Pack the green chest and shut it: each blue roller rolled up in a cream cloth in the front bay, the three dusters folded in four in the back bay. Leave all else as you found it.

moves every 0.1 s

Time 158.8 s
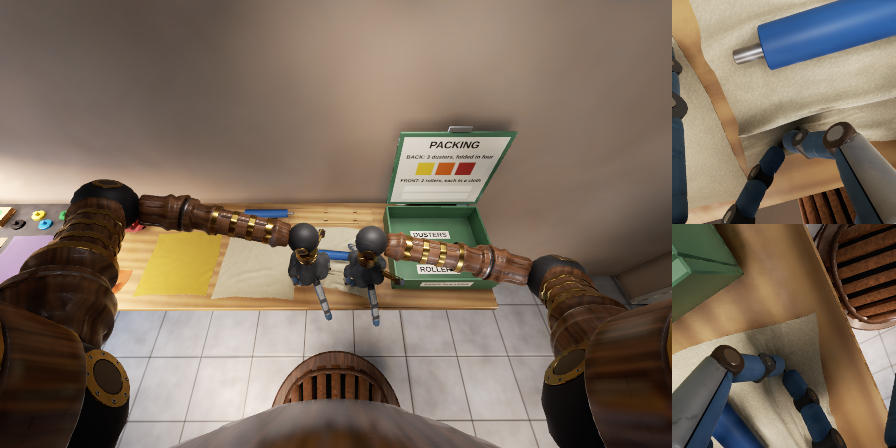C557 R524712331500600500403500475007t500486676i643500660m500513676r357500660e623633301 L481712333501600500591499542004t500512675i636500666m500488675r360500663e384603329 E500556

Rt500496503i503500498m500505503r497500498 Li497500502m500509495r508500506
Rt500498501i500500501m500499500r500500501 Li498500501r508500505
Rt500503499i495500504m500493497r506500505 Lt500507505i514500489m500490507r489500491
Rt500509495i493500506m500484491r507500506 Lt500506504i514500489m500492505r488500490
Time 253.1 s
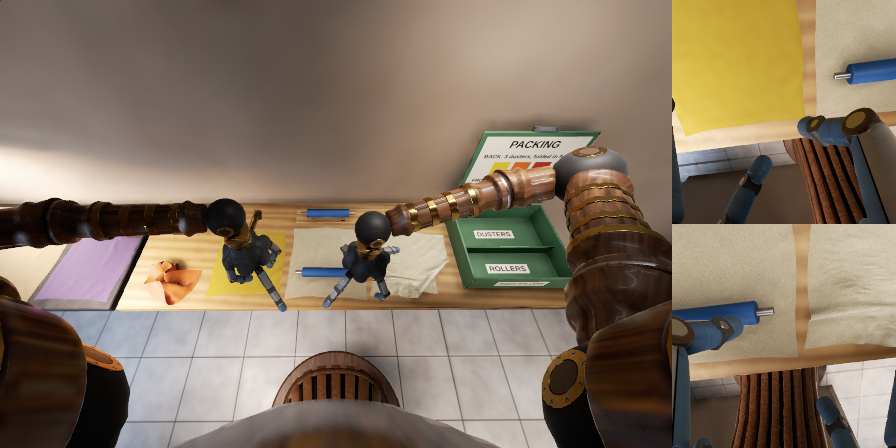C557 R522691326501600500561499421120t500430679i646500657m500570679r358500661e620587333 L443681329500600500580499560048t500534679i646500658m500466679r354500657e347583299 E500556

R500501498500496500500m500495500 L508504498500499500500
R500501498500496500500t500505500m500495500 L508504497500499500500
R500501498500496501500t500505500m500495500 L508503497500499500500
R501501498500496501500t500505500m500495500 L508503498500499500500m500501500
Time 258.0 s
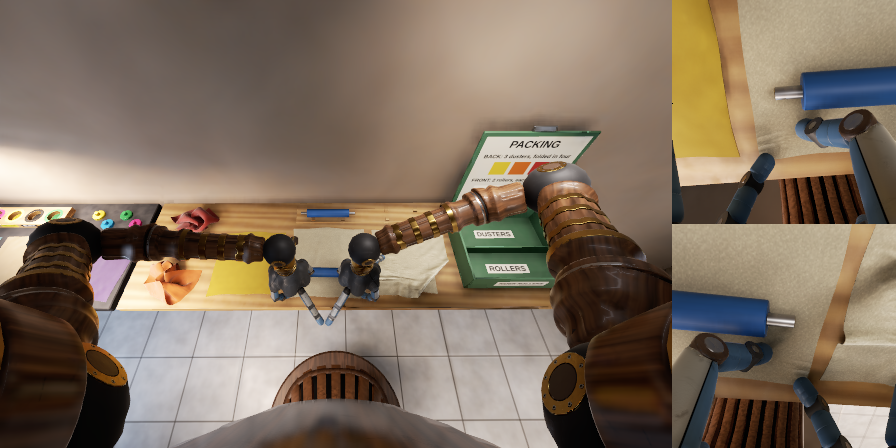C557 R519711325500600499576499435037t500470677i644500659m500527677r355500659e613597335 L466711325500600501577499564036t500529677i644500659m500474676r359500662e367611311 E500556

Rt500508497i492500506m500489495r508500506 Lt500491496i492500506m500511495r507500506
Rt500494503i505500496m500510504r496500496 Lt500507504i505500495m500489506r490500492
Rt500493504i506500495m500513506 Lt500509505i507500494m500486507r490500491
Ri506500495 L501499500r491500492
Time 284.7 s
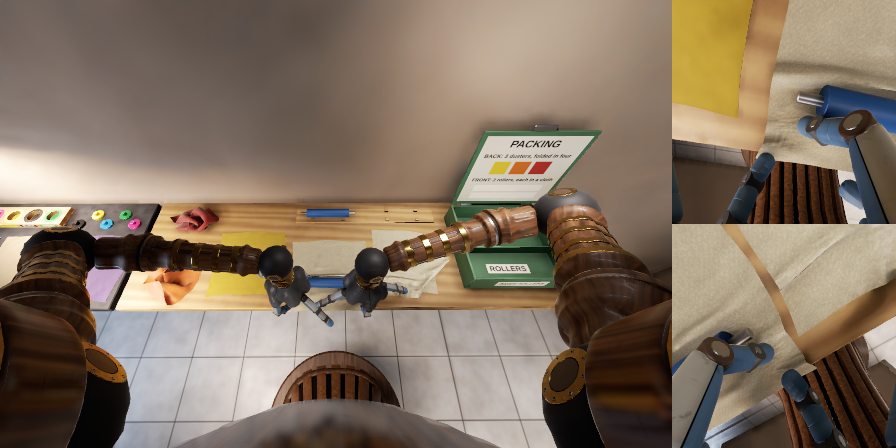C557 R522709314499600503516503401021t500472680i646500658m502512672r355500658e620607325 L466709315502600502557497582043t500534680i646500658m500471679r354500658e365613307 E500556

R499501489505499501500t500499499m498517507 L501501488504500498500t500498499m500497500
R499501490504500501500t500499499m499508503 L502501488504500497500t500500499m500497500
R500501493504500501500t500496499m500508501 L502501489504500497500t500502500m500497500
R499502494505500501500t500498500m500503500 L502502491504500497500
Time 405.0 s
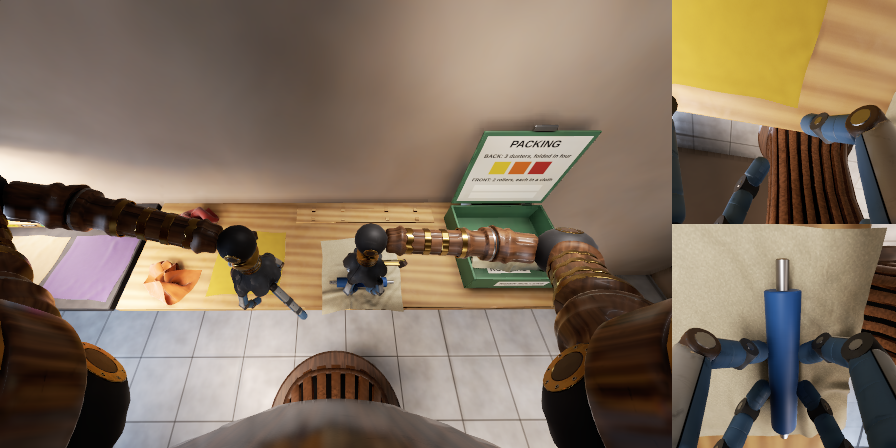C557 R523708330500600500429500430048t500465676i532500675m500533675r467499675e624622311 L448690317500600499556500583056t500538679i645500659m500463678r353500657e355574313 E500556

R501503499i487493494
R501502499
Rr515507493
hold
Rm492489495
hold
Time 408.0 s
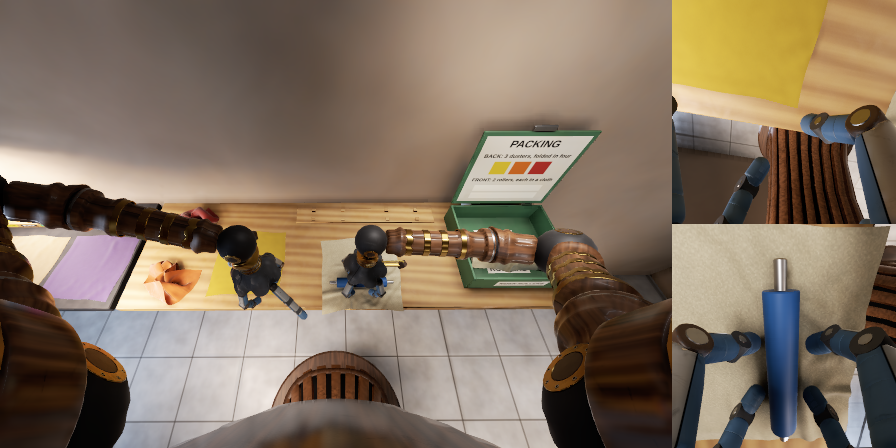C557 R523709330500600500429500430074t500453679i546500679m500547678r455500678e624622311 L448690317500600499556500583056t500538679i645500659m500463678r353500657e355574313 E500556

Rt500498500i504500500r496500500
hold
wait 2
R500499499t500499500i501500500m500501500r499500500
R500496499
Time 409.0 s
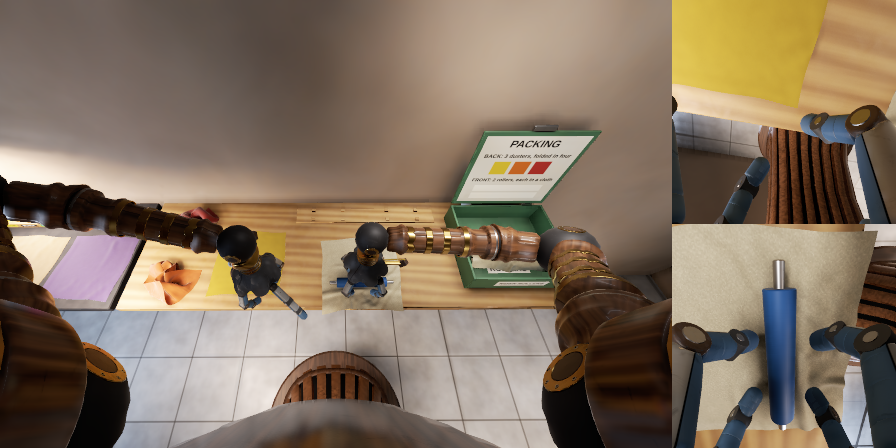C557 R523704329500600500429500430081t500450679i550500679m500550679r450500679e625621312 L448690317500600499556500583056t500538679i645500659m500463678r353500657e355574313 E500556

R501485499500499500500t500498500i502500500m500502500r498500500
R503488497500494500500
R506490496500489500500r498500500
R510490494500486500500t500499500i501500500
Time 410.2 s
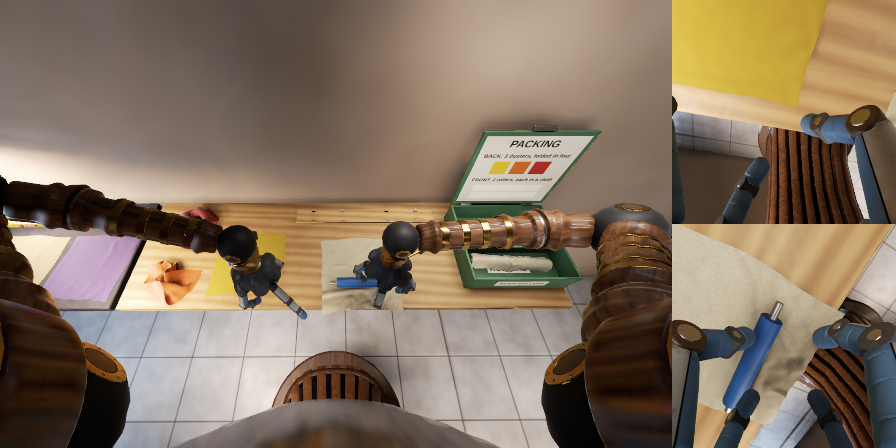C557 R537693322500600501471500404090t500445679i555500679m500554679r445500679e639601312 L448690317500600499556500583056t500538679i645500659m500463678r353500657e355574313 E500556

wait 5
R500500499
hold
hold
hold
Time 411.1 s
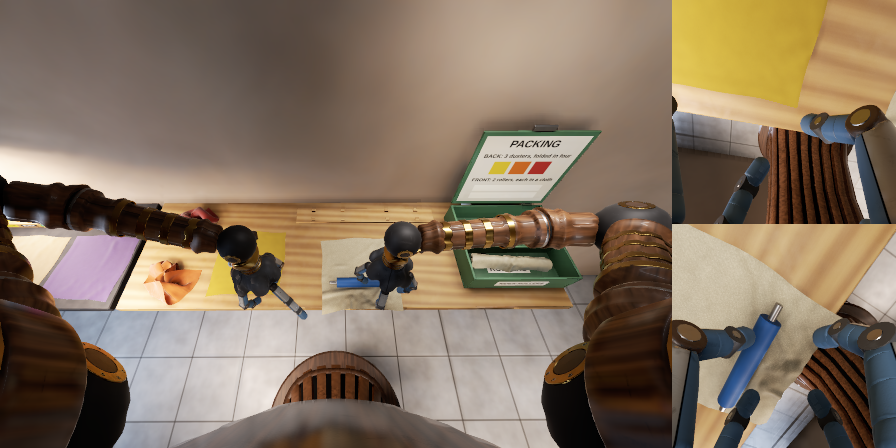C557 R538693322500600500474500404090t500445679i555500679m500554679r445500679e639600312 L448690317500600499556500583056t500538679i645500659m500463678r353500657e355574313 E500556

Rt500497501i505500501m500503501r495500501
Rt500484504i521500503m500516504r479500503
Rt500467504i552500500m500536504r448500501
Rt500456500i579500482m500545500r421500482
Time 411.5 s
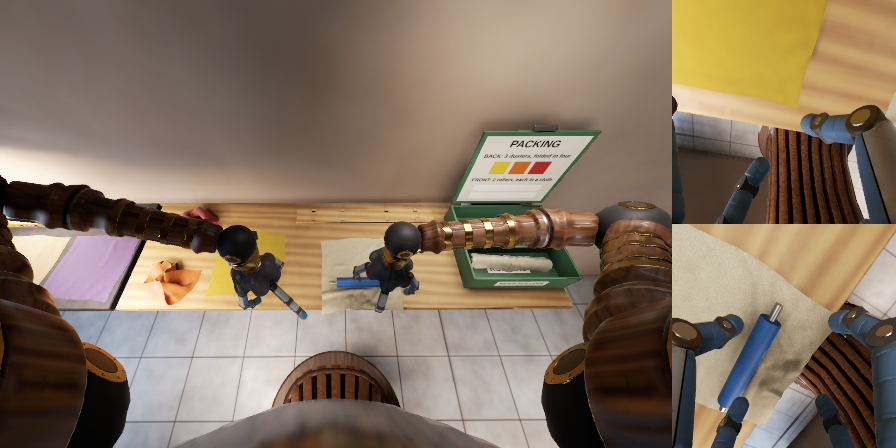C557 R538693322500600500474500404138t500421684i589500683m500578684r410500683e639600312 L448690317500600499556500583056t500538679i645500659m500463678r353500657e355574313 E500556

Rt500463496i567500477m500538496r433500477
Rt500478496m500524495
Ri517500488r484500488
Rt500496499
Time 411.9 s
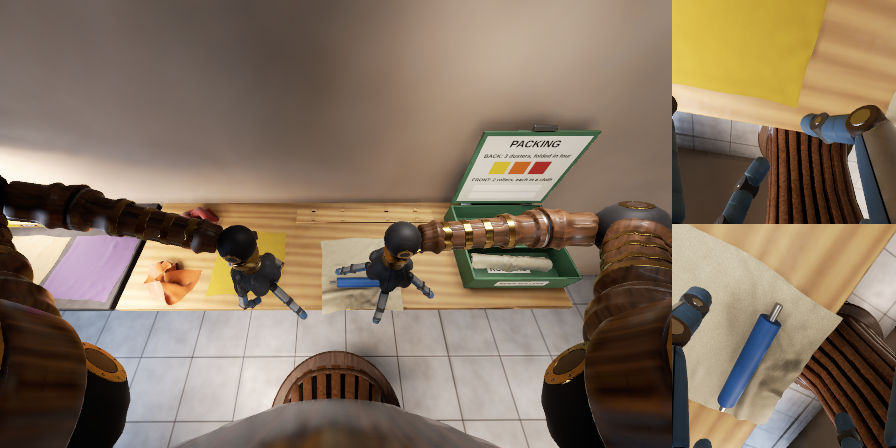C557 R538693322500600500474500404195t500391679i644500659m500609679r356500660e639600312 L448690317500600499556500583056t500538679i645500659m500463678r353500657e355574313 E500556

hold
Rt500499500
R500500498500499500500t500503500m500497500
R501500498500498500500 L502500499
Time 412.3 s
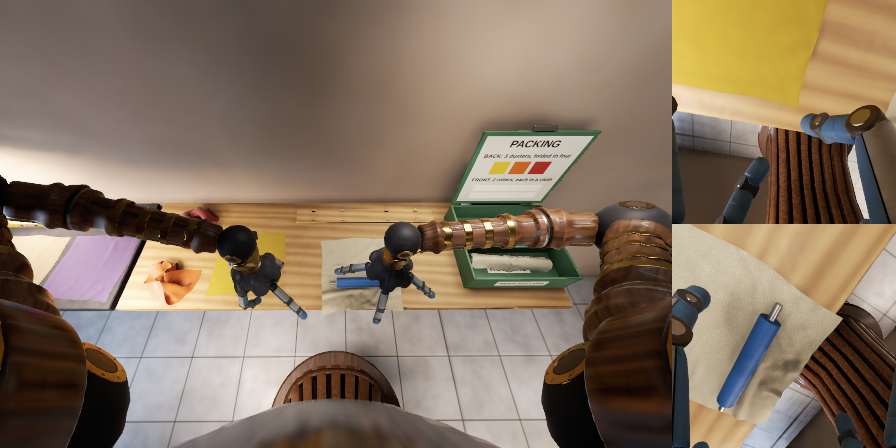C557 R538693321500600500475500403195t500392679i646500658m500608679r354500658e639600312 L448690317500600499556501583056t500538679i645500659m500463678r353500657e355574313 E500556

R502500498500497500500t500505500m500495500 L503500499
R503499498501496500500t500501500m500499500 L503499499
R503499497501496500500t500505501i498500502m500492502r502500502 L504499498
R503500497501496500500t500501500i500500499m500498500r499500500 L505499498
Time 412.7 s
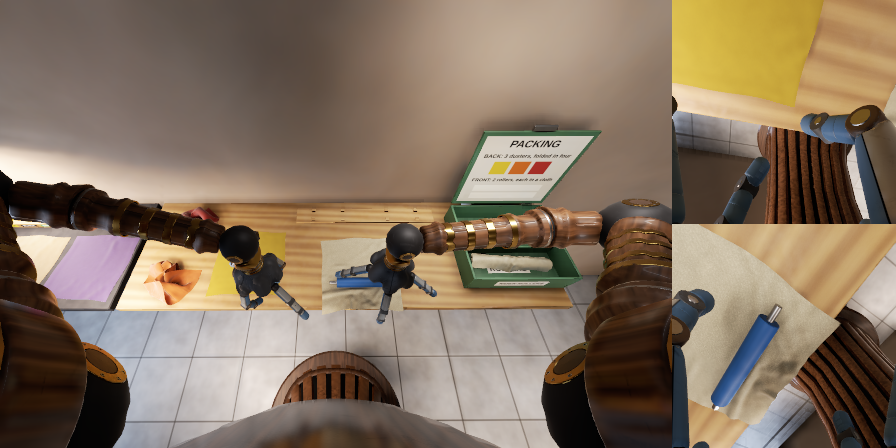C557 R539693321500600501480501402187t500396680i646500658m500603680r355500658e640598312 L449690317500600499556501583056t500538679i645500659m500463678r353500657e356574314 E500556

R503500497501496500500t500503499m500496499 L505500498
R503500497500496500500t500502499i501500499m500498499 L505500498
R503500497500496499500t500508499i503500497m500497499 L506500498
R504500497500497499500t500504500m500495500 L506499499
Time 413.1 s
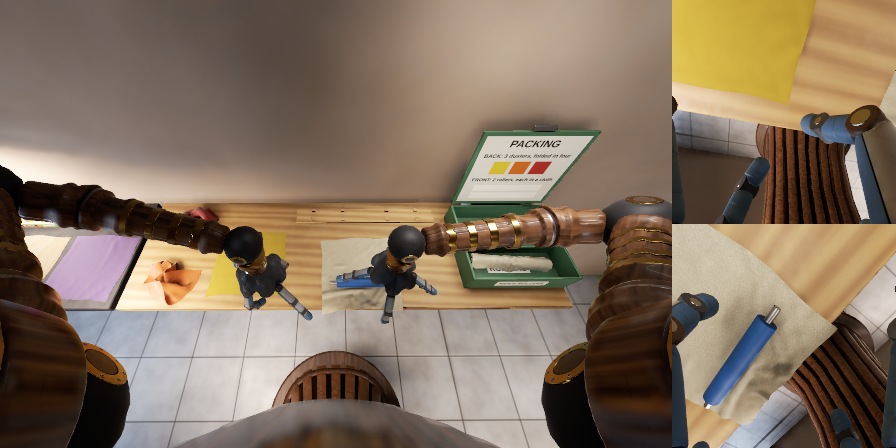C557 R540693320500600502486502401177t500402679i643500661m500599679r355500658e640597312 L452691317500600499556500583056t500538679i645500659m500463678r353500657e357576316 E500556

R504500497501497500500t500507500 L506500499m500499500
R504500497501496500500t500502500m500495500 L507500498
R504500496500496500500t500507500m500495500 L508500497
R504500496500496500500t500501500m500495500 L508500497
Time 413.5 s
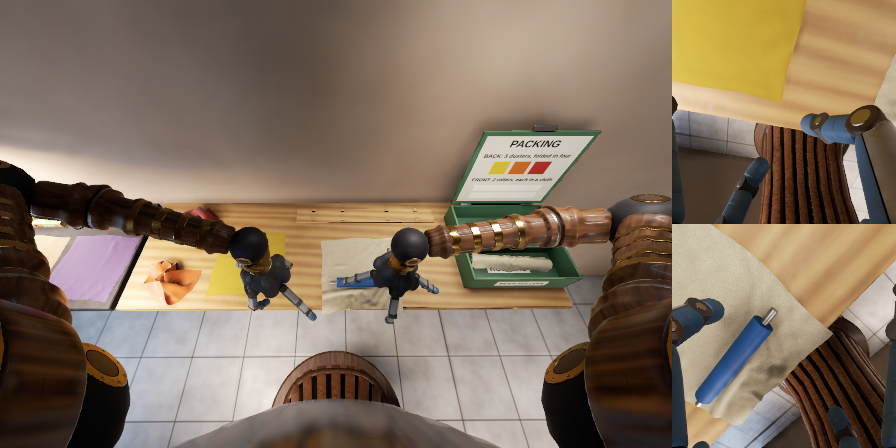C557 R542694319500600502492502400165t500408679i642500661m500593679r355500658e642595312 L455691316500600499556501583057t500538679i645500659m500462678r353500657e359578318 E500556

R503500496501496500500t500506500m500495500 L508500498
R503500496501497500500t500501500m500495500 L508499498
R504500496500497500500t500507500m500495500 L508500498
R504501497500496500500t500507500m500495500 L509500497
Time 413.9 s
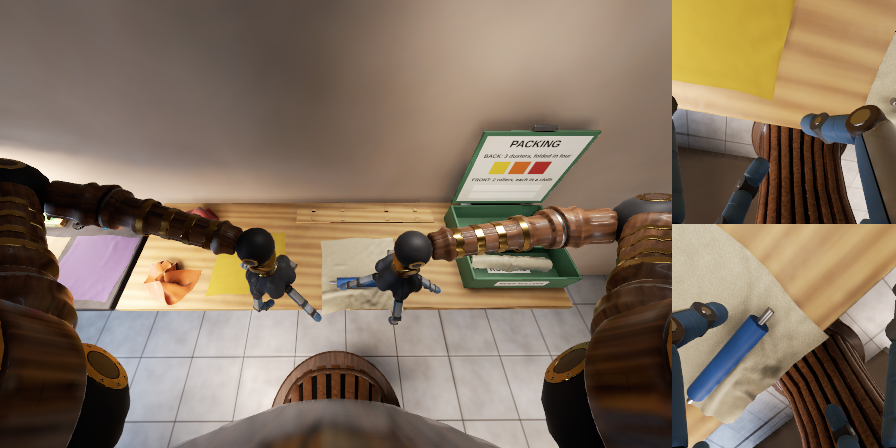C557 R544694318500600503497503400155t500413679i642500661m500587679r355500658e643594311 L458691316500600499556501583057t500538679i645500659m500462678r353500657e362580320 E500556

R504501497501496500500t500509500m500495500 L509500497
R504500496501496500500t500506500m500495500 L510500498
R503500496500496500500t500506500m500495500 L510500498t500501500m500499500
R503501497500496500500m500495500 L509500498
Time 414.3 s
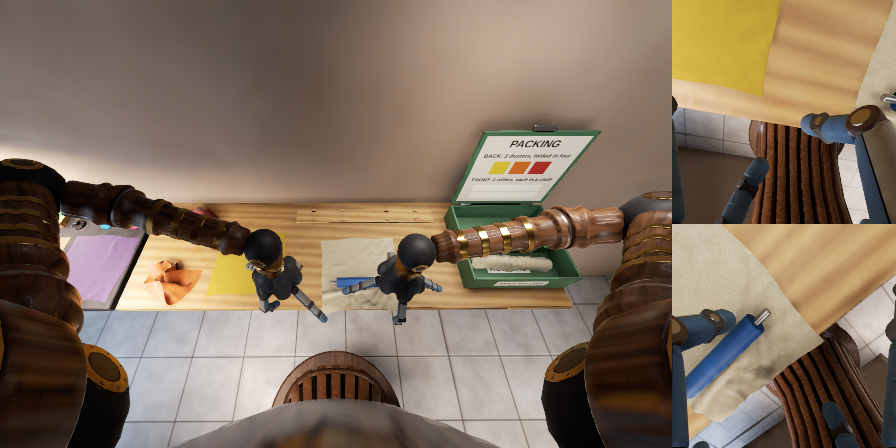C557 R545694316500600503504503400140t500421679i642500661m500581679r355500658e644592311 L462691315500600499556501583057t500538679i645500659m500462678r353500657e365583323 E500556

R503501497501496500500t500506500m500495500 L509500498
R503500496501497500500t500499500m500495500 L510500497
R503500495500497499500t500504500m500495500 L510500497
R503501496500496499500t500501500m500495500 L510500497
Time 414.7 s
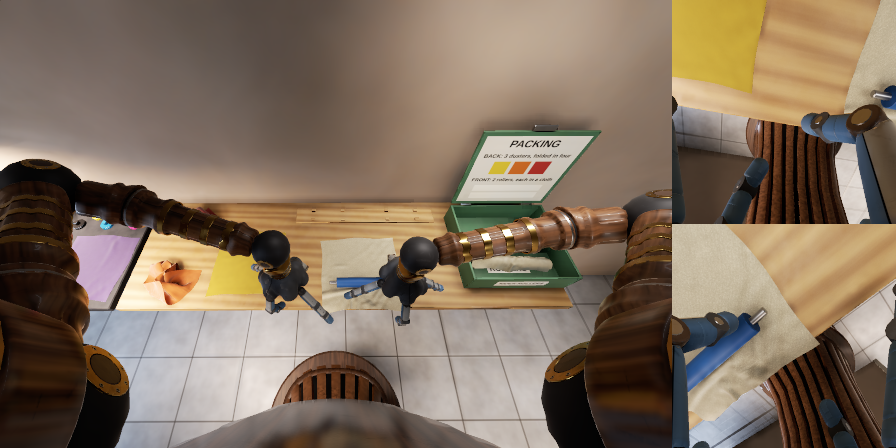C557 R546695315500600504509504400131t500425679i642500661m500576679r355500658e644590310 L467691314500600499556501583058t500539679i645500659m500461678r353500657e369585325 E500556

R502501497501496500500t500507500m500495500 L509500497
R502500497501496500500t500504500m500495500 L509500498
R502500496500496500500t500504500m500495500 L510500498
R502501496500497500500t500505500m500495500 L510501497
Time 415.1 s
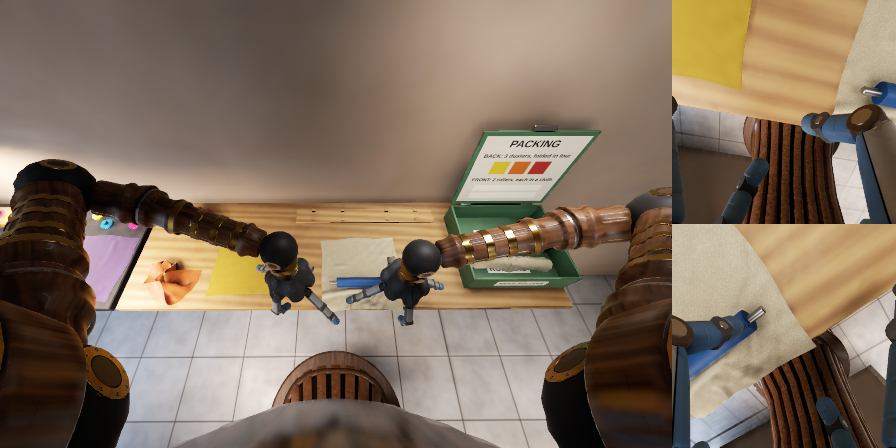C557 R548695314500600505515505401121t500430679i642500661m500570679r355500658e645589310 L471692314500600499556501583058t500539679i645500659m500461678r353500657e373588328 E500556

R502501497501498500500m500495500 L510501497501500499500
R501501497503499500500t500505500m500495500 L511500497503500498500
R501501497503499501500t500505500m500495500 L512501496504500498500
R501501496503500501500t500505500m500495500 L513502496504500498500
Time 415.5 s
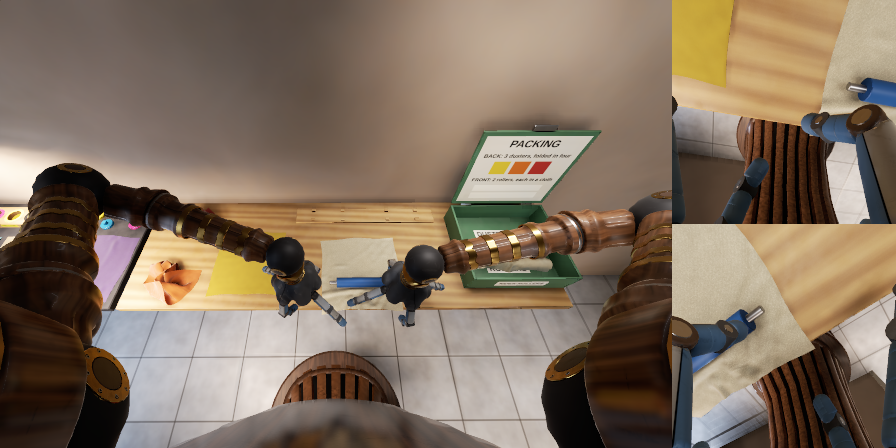C557 R548696313499600508517508402108t500436679i642500661m500564679r355500658e646589309 L476692313502600503556496583059t500539679i645500659m500461678r353500657e377592329 E500556

R502502496504500501500t500505500m500495500 L515503496503500498500
R501502496504500501500t500505500m500495500 L516503496503500497500
R501502496503500500500t500505500m500495500 L517504496504500497500
R501502496503500500500t500505500m500495500 L517505495504500498500
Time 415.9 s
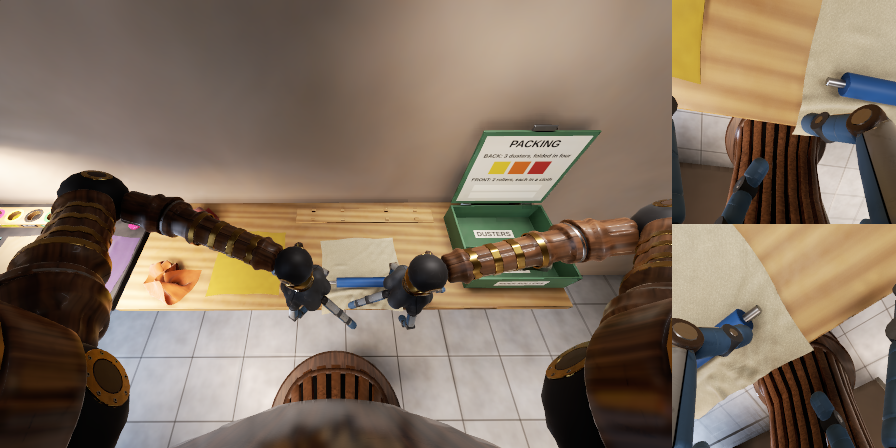C557 R549697312498599513517513402097t500442679i642500661m500559679r355500658e647591306 L484694311506599508556490582059t500539679i645500659m500461678r353500657e381597330 E500556

R501502497503500501500t500505500m500495500 L517505495504500498500
R501503496503500501500t500505500m500495500 L517505495503500497500
R501503496504500501500t500505500m500495500 L516505496503500497500
R500503497504500501500t500505500m500495500 L515506495504500498500
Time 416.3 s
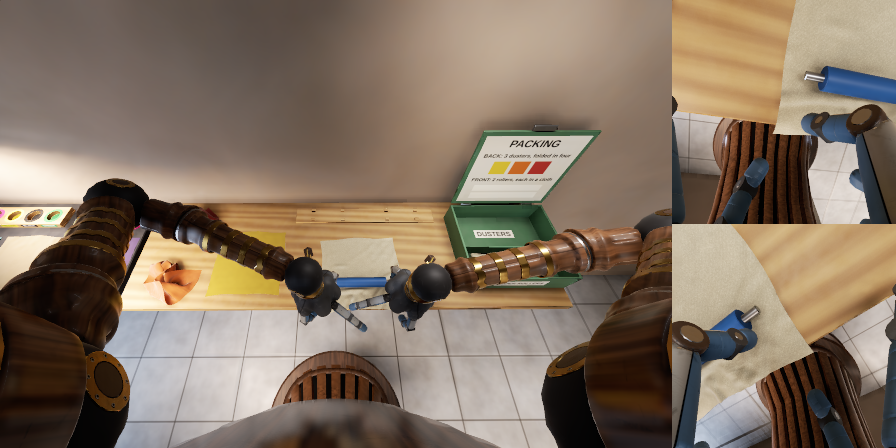C557 R549699311497598519517519403085t500449679i642500661m500553679r355500658e649594303 L491696310509599513555484582059t500539679i645500659m500461678r353500657e387604331 E500556

R500503497503500500500t500505500m500495500 L514506496504500498500
R501503497503500500500t500505500m500495500 L513506496504500497500
R501504497504500501500t500505500m500495500 L511506497504500497500
R500504497504500501500t500505500m500495500 L509506496503501497500
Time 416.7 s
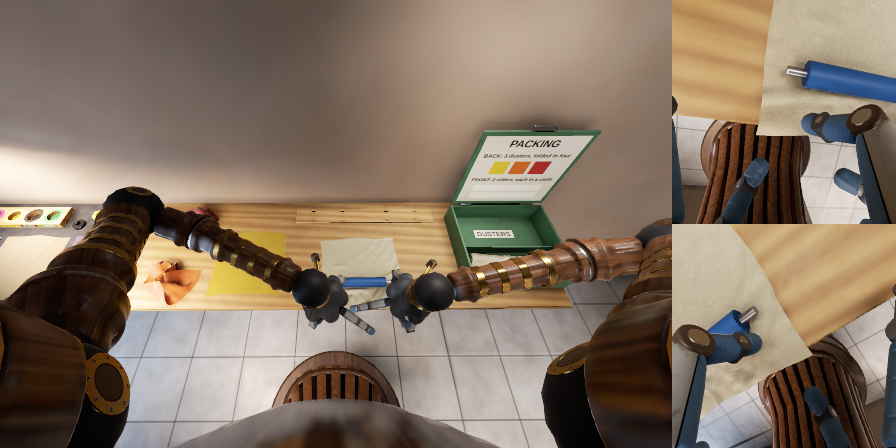C557 R550700311496597524516524404072t500455679i642500661m500547679r355500658e650596300 L497699309513597518555478581059t500539679i645500659m500461678r353500657e392610331 E500556

R499504498503500500500t500505500m500495500 L507506497503500498500e505505500
R499504498503500500500t500505500m500495500 L504507498504500498500
R500505499m500495500 L502507498503500498500
R500505499501500500500m500498499 L500507499
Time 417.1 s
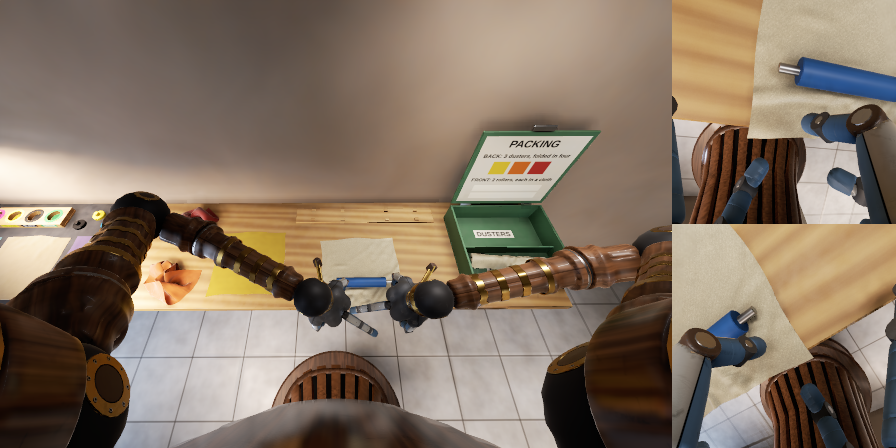C557 R550703311496596527516527405061t500461679i642500661m500541679r355500658e650599298 L499703309515596522554473580059t500539679i645500659m500461678r353500657e394613330 E500556

R499506499t500506498i502500498m500491497r502500501 L499507499
R499508499t500500501i504500496m500498500r499500499 L499508499
R499509499t500503499i504500497m500496499r499500499 L499509499
R499509499t500497501i503500497m500502502 L499510499
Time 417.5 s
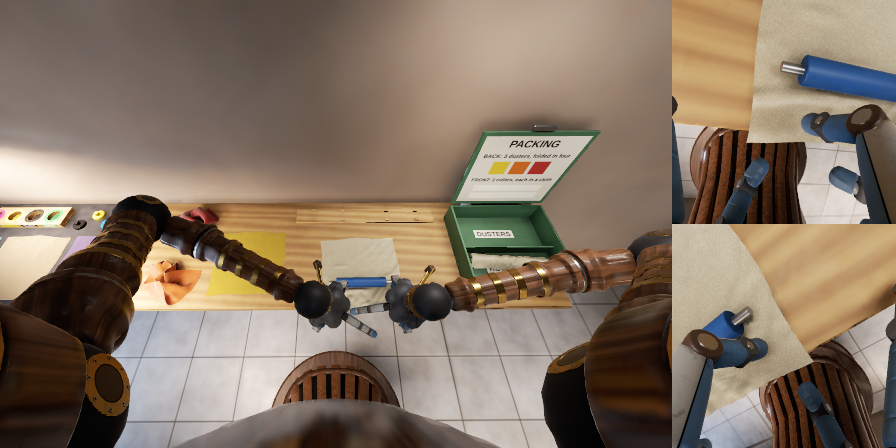C557 R550707311496596527516527405055t500463678i643500661m500537678r357500660e650601297 L499707309515596522554473580059t500539679i645500659m500461678r353500657e394614329 E500556

R499510499i505500496r496500496 L499510499
R500510499e500508494 L499510499
R500509499e502510490 L499509499
R499508499r496500496e501510490 L500508499
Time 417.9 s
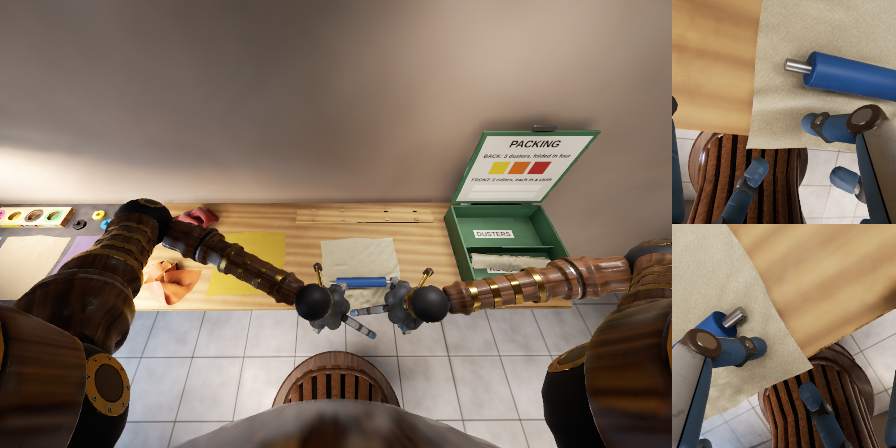C557 R550711311495596527516527405059t500461679i646500658m500539679r357500660e649605294 L499711309515596522554473580059t500539679i645500659m500461678r353500657e394616328 E500556

R499507499r497500497e501508492 L500506499
R500505500e501506494 L499505499
R499503500e500504497 L499504499
Rr497500497e500502499
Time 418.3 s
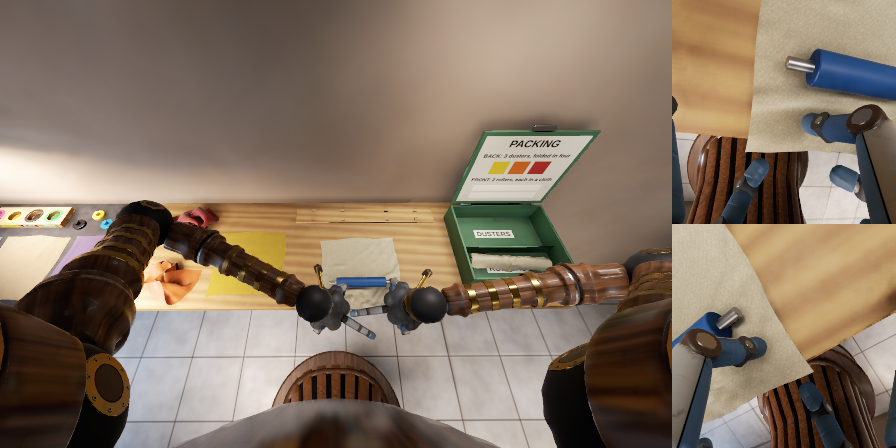C557 R550713311496596527516527405059t500461679i646500658m500539679r358500661e650608291 L499713309515596522554473580059t500539679i645500659m500461678r353500657e394617328 E500556

R499500499
hold
Rr497500497
hold
Rr497500497
R499499499r497500497 L498500500
Rr494500494
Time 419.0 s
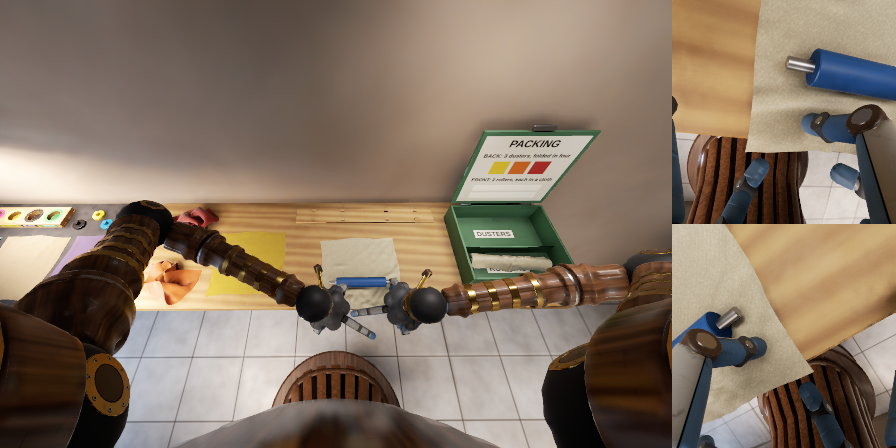C557 R550713311496596527516527405059t500461679i646500658m500539679r361500663e650608291 L499713309515596522554473580059t500539679i645500659m500461678r353500657e394617328 E500556

L499499499
hold
R499500499
Rt500501499m500498499 Lt500502500m500498500
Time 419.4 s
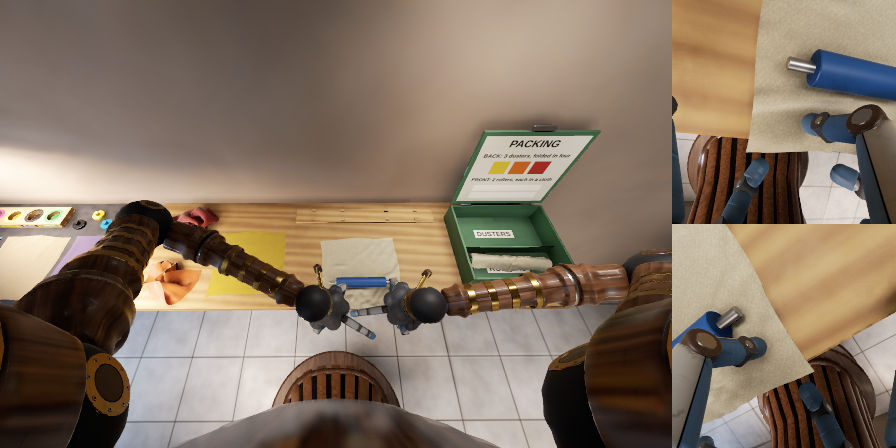C557 R550713311496596527516527405059t500461679i646500658m500539679r360500663e650608291 L499713309515596522554473580059t500539679i645500659m500461678r353500657e394617328 E500556

R499499499t500501500m500499500r495500496 L500501500502500498500
R499498499r494500495 L501502500504500497500t500503500m500497500
Rt500504499i499500501m500494498r496500496 L501501500505500497500
R500498500t500501500i500500499m500499500r497500497e499496504 L502501500505500497500t500501500
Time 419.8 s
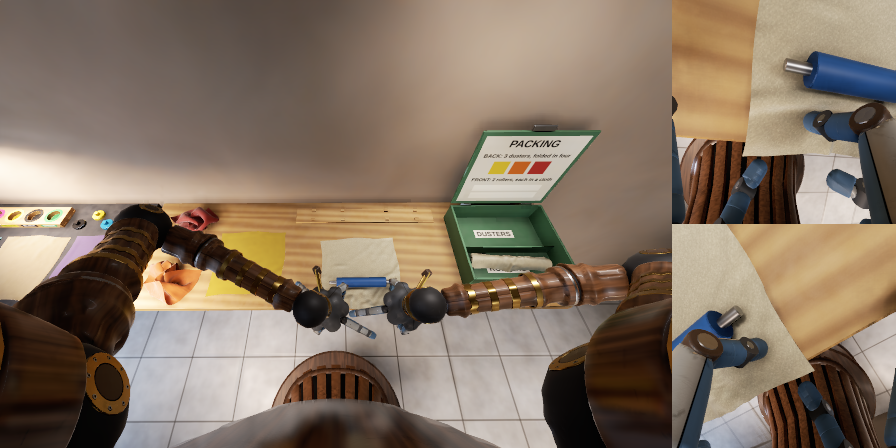C557 R550713311495596527516527405053t500464678i646500658m500536678r356500659e650608291 L500714309519594528553467578064t500542679i645500659m500458678r353500657e393619326 E500556

R500499501i500500499r498500498e499494507 L501501502
R500500502i501500499e498494509 L500500504
R499500504e497493512 L500499507
R499500505501500500500e497491514 L500499508
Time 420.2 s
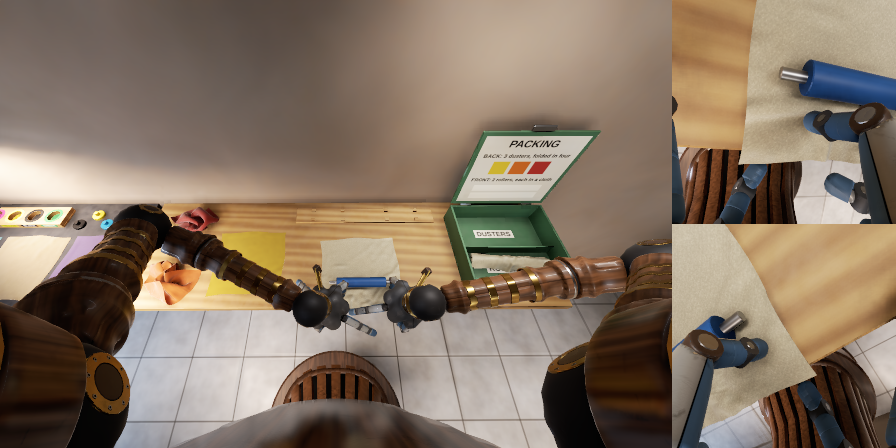C557 R550713313495596527516528405054t500463679i647500657m500537679r354500657e649606295 L500714312520594529553465577065t500542679i645500659m500458679r353500657e393619326 E500556

R499500506e497494510 L499500508
R499499506501500500500e499496505 L498500506
R500499504 L499499505
R500500503 L499499504
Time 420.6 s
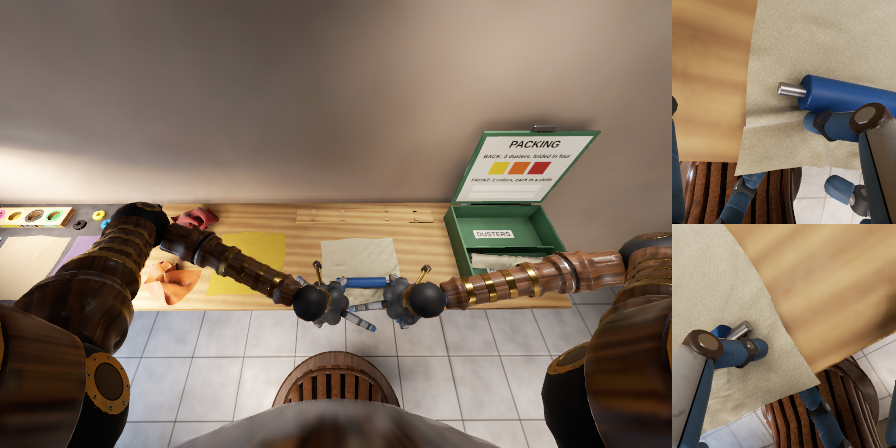C557 R550713315495596528516529406054t500463679i646500657m500537679r354500657e648604297 L500714315520594529553465577065t500542679i645500659m500458679r353500657e392617327 E500556

R499499502498500500500 L499499502498500501500t500496499i500500499m500504499r502500502
R499499500497500500500m500499500 L499498501496500503500t500493498i497500503m500509497r506500505
R499498500497500499500m501500500 L500497501494500504500t500490496i494500505m500514495r507500506
R499498500496500499500 L501497501494500504500t500493497i491500507m500512496r508500506
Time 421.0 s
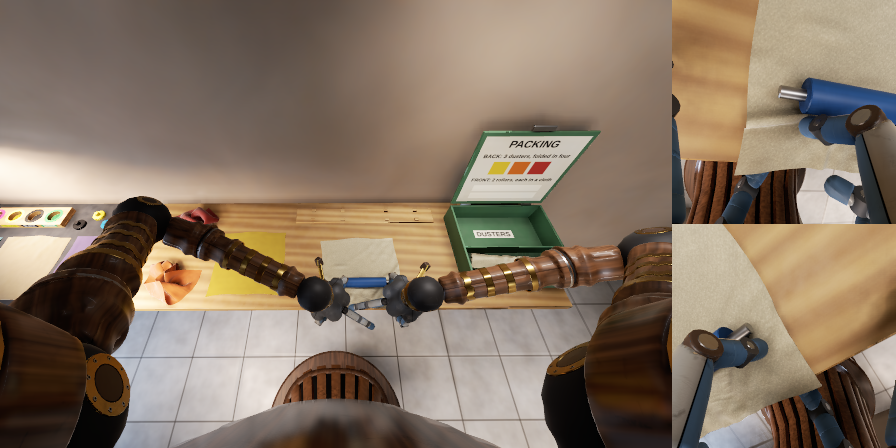C557 R550713316496597524516524404054t500463679i646500657m500537679r354500657e647603299 L500714315516596522554473580051t500534676i640500663m499464677r359500662e394615329 E500556

R499498500496500499500 L501496501495500504500t500505502i505500495m501497502r496500496
R500497500496500499500 L500496501495500504500t500506503
R500497500496500499500t500504499i498500502m500495498r502500502 L500496501494500504500t500506503
R499498500496500500500t500508497i493500506m500489496r507500506 L500496500494500504500e508490510
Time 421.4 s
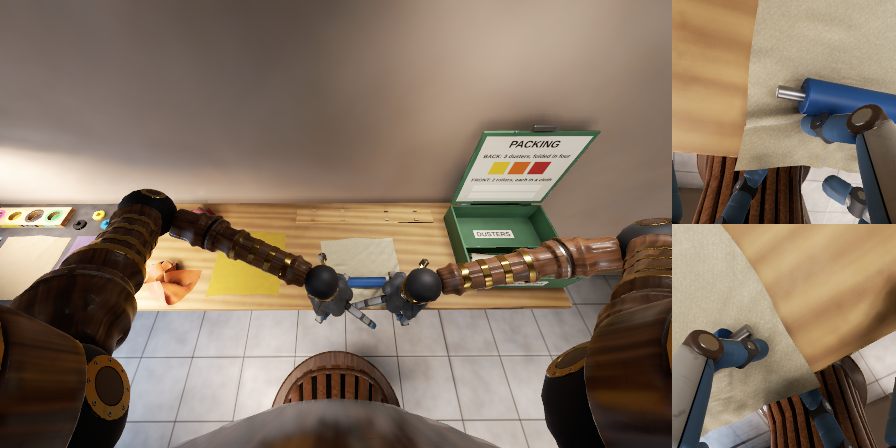C557 R550712316497598518517518403050t500465678i646500658m500535678r355500658e646600302 L500712315510599514555483582059t500538678i645500658m500460679r355500658e397613332 E500556

R499498500496500500500t500512495i493500506m500482493 L500496500495500503500t500498499i500500501m500505498r500500501
R499497500495500499500t500512495i492500506m500482492r508500506 L500497500496500502500t500494498i495500504m500511496r504500504
R499497501495500499500t500505499i492500506m500489496r508500506 L500498500496500502500t500490496i492500506m500517494r508500506
R499498503496500499500t500491504i507500494m500507503r493500494 L499498501496501503500t500493498i492500506m500511496r508500506
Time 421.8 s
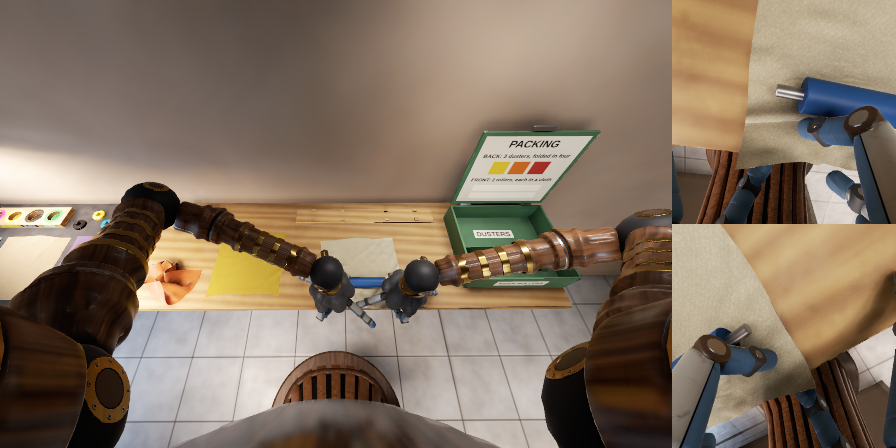C557 R550712315498599510517511402031t500476674i636500666m500527676r364500666e645598306 L500711315506600507556491582044t500531676i639500663m499467677r360500662e400610335 E500556

R499498504496500499500t500489505m500509504 L499498502496500503500t500495498i492500506m501510496r508500506
R500498503495500499500t500493504m500506503 L500497503497500502500t500505504i508500494m502494503r492500494
R500498501496500499500t500502500i501500499m500496499r498500499 L499498503498500502500t500505503i508500494m502500501r492500494
R499498501497500499500t500510496i494500505m500485494r506500505 L498498502498500502500t500499500i502500499m501506498r499500499
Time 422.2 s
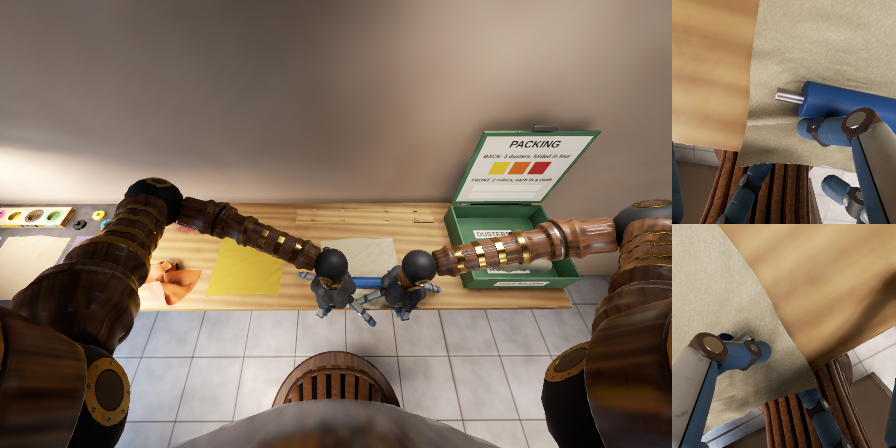C557 R550711316499600504517504401043t500469678i645500658m500531678r354500658e644595308 L500711316502600503556497583047t500533678i643500660m500467678r356500660e402608336 E500556

R499498501497500499500t500516493i492500506m500477489 L498498501498500501500t500489495i493500506m500519492r505500504
R499498502t500515493i492500506m500476488r509500508 L498499501498500501500t500485493m500523489r508500506
R500498502498500500500i492500506r506500504 L498499501498500501500t500488495i492500506r508500506
R500499501497500500500i492500505m500493497r504500503 L499499501498500501500t500493498i493500505m500509497r508500506
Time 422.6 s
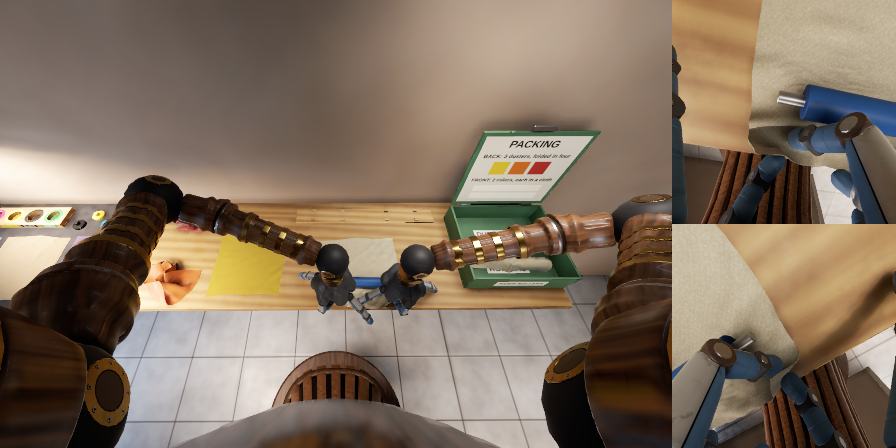C557 R550711317500600500517500401004t500485671i635500666m500508667r367500668e643594310 L499710317500600500556500583009t500518671i634500667m500489667r365500666e402607337 E500556

Rt500486508i509500493m500520511r488500490 L499500500499500501500t500513507i510500491m500480511r490500492
Rr489500491 L499500499
Rt500489506i510500492r493500495 Lt500512505i511500491
Ri505500496r495500496 Lt500509504i505500496
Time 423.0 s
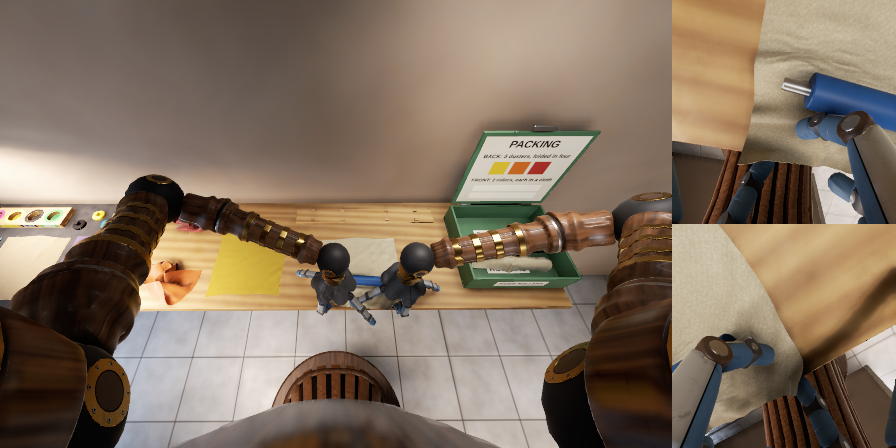C557 R550710317500600499517500401036t500472678i644500659m500528678r359500662e643593311 L499710317500600499556501583042t500531678i645500658m500470679r355500658e403607337 E500556

Rt500498500 Lt500504501
Rt500500499r496500496 Lt500499499
Rt500499500 Lt500496498
Lt500498500
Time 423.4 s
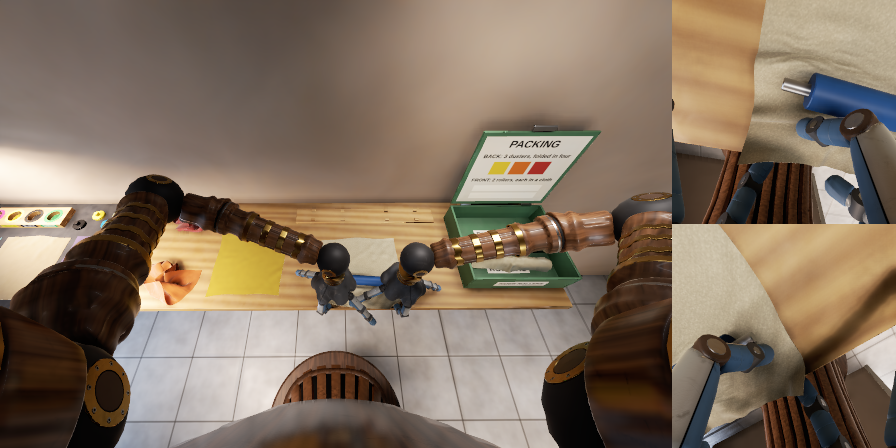C557 R550711317500600499517499401038t500471678i646500657m500529678r355500658e643593311 L499710317500600499556501583043t500531678i646500658m500468679r354500658e403607337 E500556

Rt500499501
hold
Lt500497499m500504498
Lt500490496i497500503m500514494r504500503
Lt500484492i493500506m500523488r507500506
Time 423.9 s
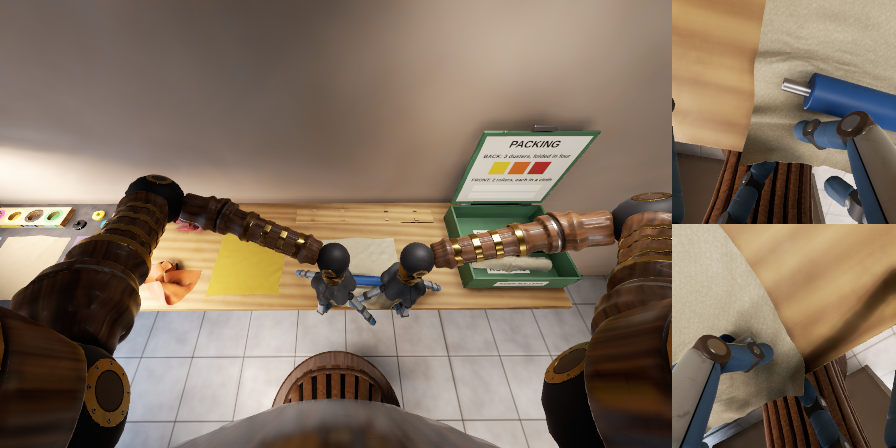C557 R550711317500600499517499401039t500470679i646500657m500529678r354500658e643593311 L499710317500600499556501583029t500525677i645500659m500476675r357500660e403607337 E500556

L498499500t500485492i491500508m500523488r508500506
R499499498 Lt500493497i492500506m500510496r508500506
L498500500t500508507i506500495m500487510r494500495
Lt500510508m500485512
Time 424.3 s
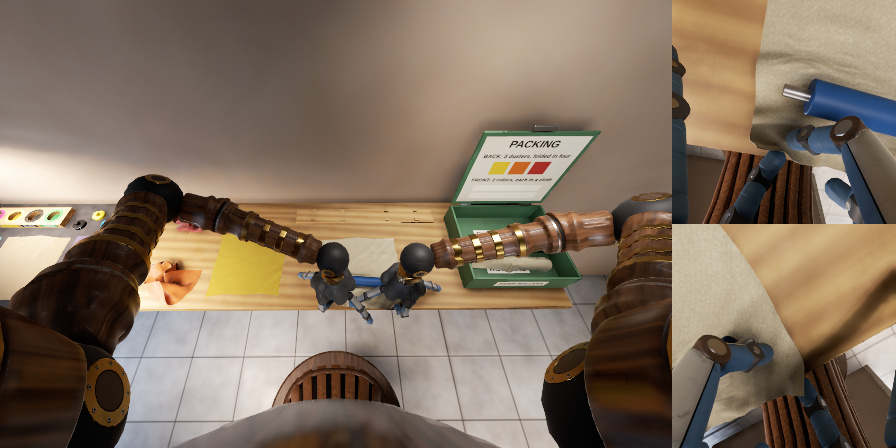C557 R550711317500600499517499401039t500471679i646500657m500529678r354500658e643593311 L499710317500600499556501583016t500520676i638500665m500484674r359500662e402607337 E500556

L498499500t500504505m500490508
R500499499 L498499500t500496501m500500502
Lt500492500m500501500
L499500500501500500500t500489497i499500500m500508496r502500502
